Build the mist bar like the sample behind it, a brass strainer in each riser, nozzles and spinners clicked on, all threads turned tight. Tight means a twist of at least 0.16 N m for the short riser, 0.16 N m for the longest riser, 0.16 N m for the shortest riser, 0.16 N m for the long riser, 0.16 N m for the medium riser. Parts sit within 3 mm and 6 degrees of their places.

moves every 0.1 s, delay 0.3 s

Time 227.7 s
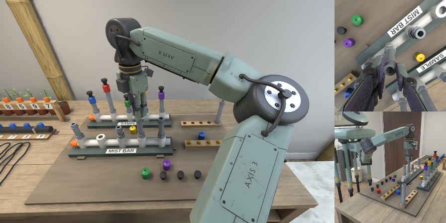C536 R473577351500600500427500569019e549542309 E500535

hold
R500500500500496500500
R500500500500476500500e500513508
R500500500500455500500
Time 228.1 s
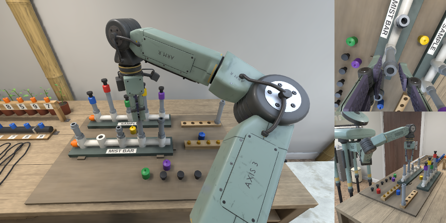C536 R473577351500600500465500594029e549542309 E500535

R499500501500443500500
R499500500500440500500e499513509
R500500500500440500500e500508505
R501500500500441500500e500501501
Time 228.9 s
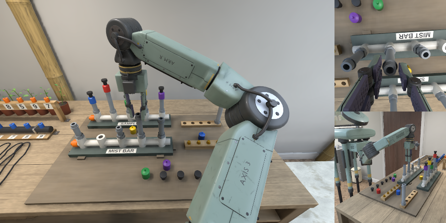C536 R473577351500600500400500493029e549550314 E500535

R500500500500442499500e500501501
R500500500500442500500e500500500
R500500500500440500500e500502501
R501500500500440500500e501500499
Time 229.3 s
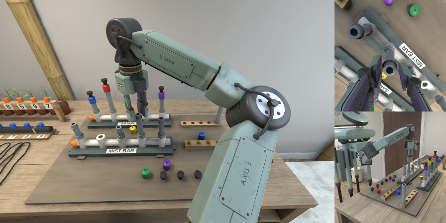C536 R473577351500600500447500415029e549550314 E500535

R500500500500440500500e500498499
R500500500500441500500e500499499
R500500500500442500500e500499499
R501500500500441499500e500503502
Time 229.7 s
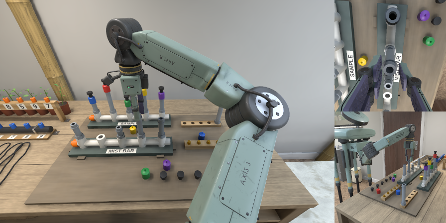C536 R474577351500600500519500402029e549550314 E500535

R501500500500441499500e500501501
R500500500500441500500e500497498
R500500500500441500500e500499499
R500500501500442500500e500499500
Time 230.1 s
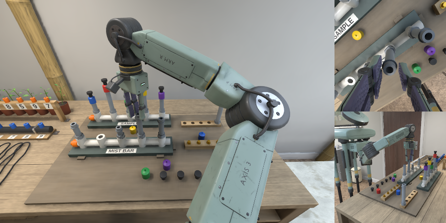C536 R474577351500600500586500449029e549550314 E500535

R499500501500441500500e499505504
R500500500500445500500
R500500500500464500500
R500500501500486500500
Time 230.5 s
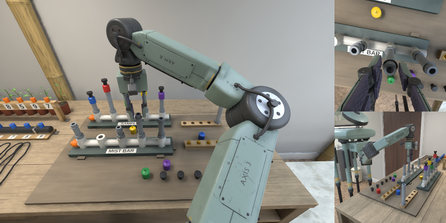C536 R474577351500600500596500530029e549550314 E500535

R500500500
hold
hold
hold
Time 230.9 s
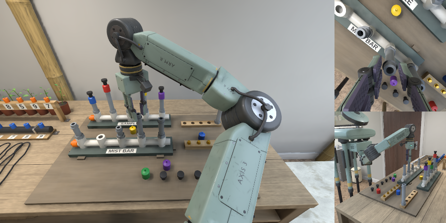C536 R474577351500600500574500567029e548554317 E500535

R500500500500500500480
hold
hold
hold
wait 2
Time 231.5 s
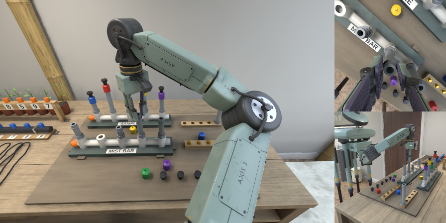C536 R474577351500600500575500567021e548554317 E500535

hold
hold
R499500500500512500500
R500500499500534500500
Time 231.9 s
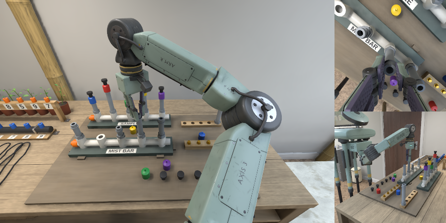C536 R474577351500600500575500567018e548554317 E500535

R500500499500552500500e503477485
R500500499500557500500
R499500499500559500500
R499500500500558500500e500480487
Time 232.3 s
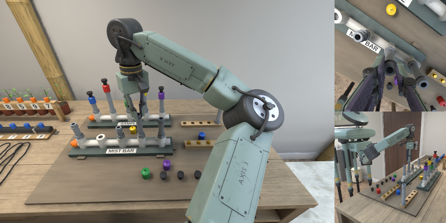C536 R474577351500600500587500549018e549552315 E500535

R499500500500557500500e499489494
R500500500500557500500e500499500
R500500499500559500500e500501500
R499500499500559500500e500500500
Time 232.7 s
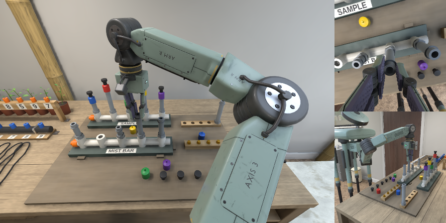C536 R474577351500600500595500468018e549542309 E500535

R499500500500559500500e500502501
R499500500500559500500e500501501
R500500500500558500500e501500499
R500500500500558500500e500501501
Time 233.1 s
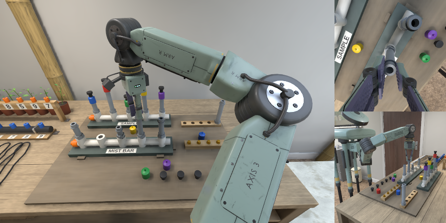C536 R474577351500600500541500409018e549542308 E500535

R500500500500558500500e500500500
R500500500500559500500e500499500
R500500500500558500500e500502501
R500500500500559500500e500501500
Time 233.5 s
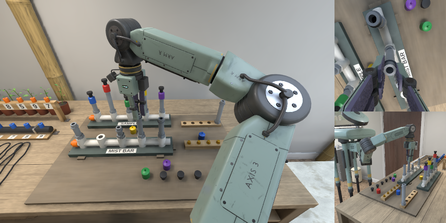C536 R474577351500600500460500408018e549542309 E500535

R500500500500557500500e500498498
R500500500500559500500e501499499
R500500500501558500500e501501501
R500500500501558500500e500500500
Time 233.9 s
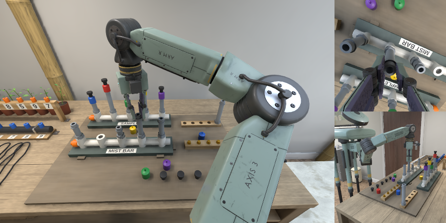C536 R473577351500600500405500468018e549542309 E500535

R500500500500559500500e500500500
R500500500500558500500e500501500
R500500499500552500500e501503501
R500500499500539500500
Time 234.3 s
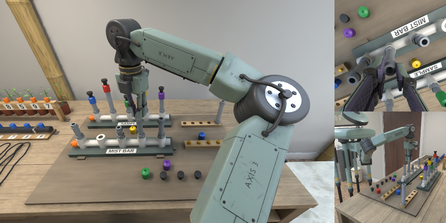C536 R473577351500600500413500549018e549542309 E500535

R500500500500525500500
hold
hold
hold
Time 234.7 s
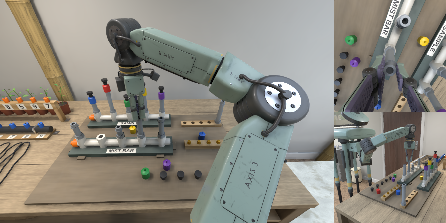C536 R473577351500600500466500594018e549542309 E500535

R500500500500501500513
hold
hold
hold
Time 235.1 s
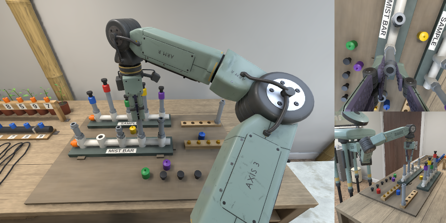C536 R474577351500600500475500597018e549540308 E500535

R500500500
hold
R500496500
R500490500
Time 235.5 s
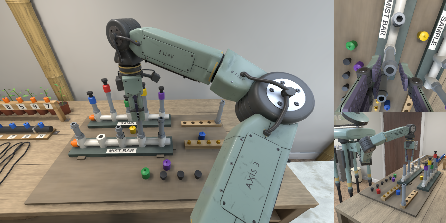C536 R474577351500600500476500597031e549540308 E500535

R504484501500498500504
R511480504500495500500
R525481510500486500500e508507499
R540487517500473500500
R549496521500462500500
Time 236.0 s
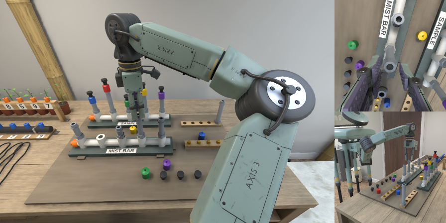C536 R474573351500600500474500597032e548539307 E500535

R550501521500456500500
R546503519500453500500e516516496
R543504517500452499500e514507491
R540504516500452499500e512503490
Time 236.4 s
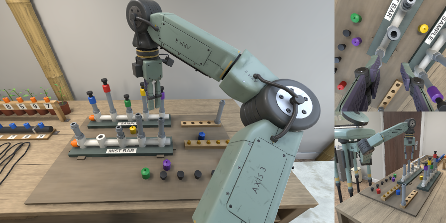C536 R488568358500600500443500582035e553545307 E500535

R538505515500452499500e510503491
R538506516500451499500e509503492
R538506516501451500500e508503494
R537505515501452500500e508504494
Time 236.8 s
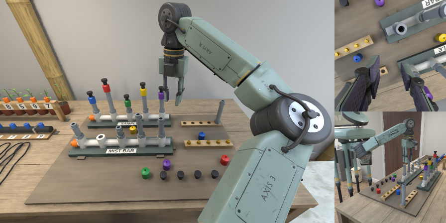C536 R507569365500600500404500528035e560550305 E500535

R538505515501452500500e506504496
R539505516500451499500e503502498
R541506517500452499500e502502499
R546507519500451499500e500497498
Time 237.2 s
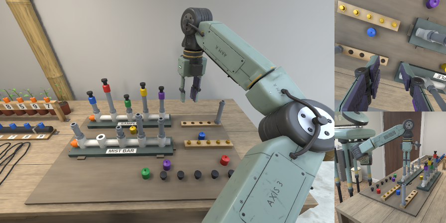C536 R523572372499600500408499461035e563551302 E500535

R550507521501451500500e499499501
R550507521501458500500
R547508519501468500500
R539507516500480499500
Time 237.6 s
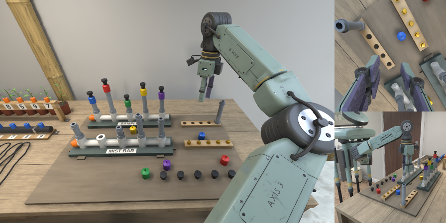C536 R540574379500600499455499411035e564552301 E500535

R529506513
R517506508501498499500
R507507504
R502506501
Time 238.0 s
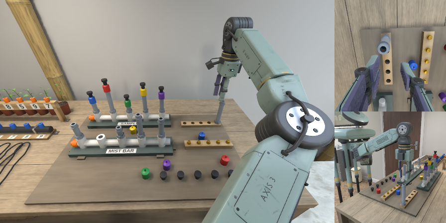C536 R560577387499600499501499400035e562553305 E500535

hold
hold
hold
R500506501
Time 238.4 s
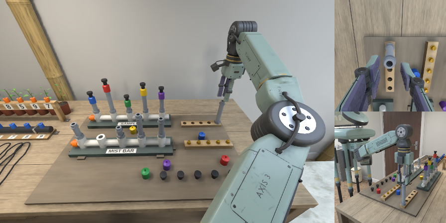C536 R564580389500600500502500400035e561555306 E500535

R500512501
R500515501
R500511500
R500507500
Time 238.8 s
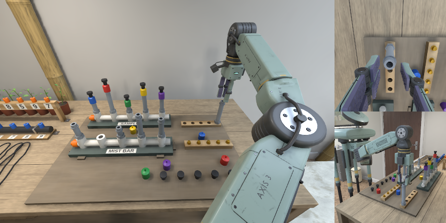C536 R564581389500600500502500400035e562555306 E500535

hold
hold
R500500500500499500480
hold
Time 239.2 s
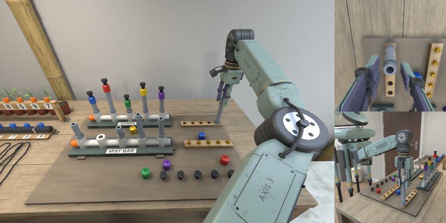C536 R564585389500600500502500400035e564558305 E500535

hold
hold
hold
hold
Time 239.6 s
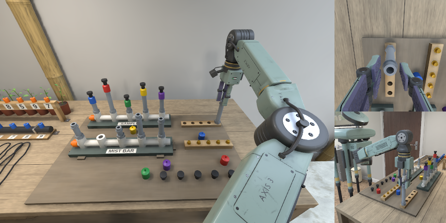C536 R564586389500600500503500400025e564558305 E500535

hold
R500499500500500500496
hold
hold
hold
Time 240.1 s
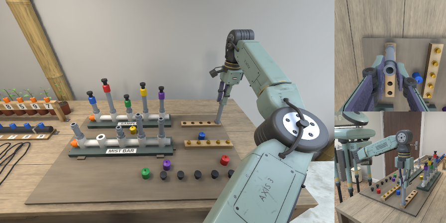C536 R564586389500600500503500400019e564558305 E500535

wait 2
R500494500
R499486500
R496475499500499500500
R489468498500496500500
R472465496500491499500
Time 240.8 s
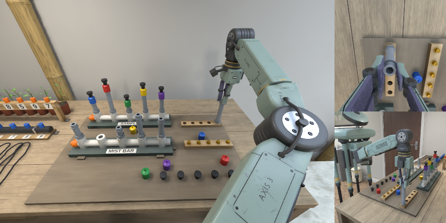C536 R564584389500600500503500400019e563557305 E500535

R455470494500485499500e488479499
R442479491500479500500e492482497
R437486490499475501500e492489499
R434493490499471501500e492495504
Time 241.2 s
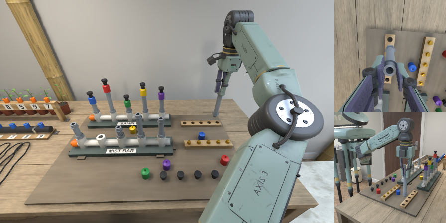C536 R556571388500600501512500401019e558551307 E500535

R433497490499469500500
R433499490500466500500
R432499489500464501500
R432499490499463501500
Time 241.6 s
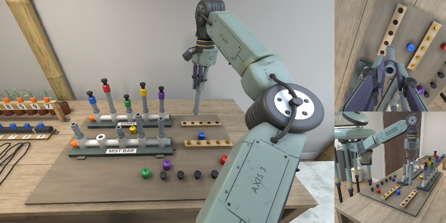C536 R530566384501600500548500412019e555545306 E500535

R432499490499462501500
R433499490500462501500
R433499490500463501500e469498517
R433499489500464500500e464497517
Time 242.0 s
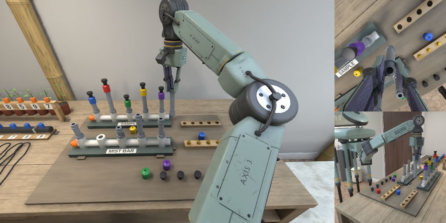C536 R502565379501600500585499448019e548545312 E500535

R433499488500465500500e462498516
R434499485500468501500
R434499482500470501500
R438499476500474500500
